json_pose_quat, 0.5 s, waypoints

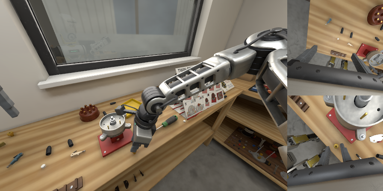R 346 -60 67, 8 30 -95, 96 -27 0, 32. L 400 300 243, 0 -1 -100, 33 -94 1, 110. Base. Head -18 31. Camera 126 -28 413, 82 -26 -51, -31 -95 0
{"right": {"position": [0.346, -0.060, 0.067], "rotation": [0.094, -0.786, -0.599, -0.125], "gripper": 0.032}, "left": {"position": [0.400, 0.300, 0.243], "rotation": [0.003, 0.986, 0.167, 0.000], "gripper": 0.110}, "base": [0.000, 0.000, 0.000], "head": [-0.311, 0.540]}

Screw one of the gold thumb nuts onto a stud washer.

{"right": {"position": [0.347, -0.062, 0.027]}}
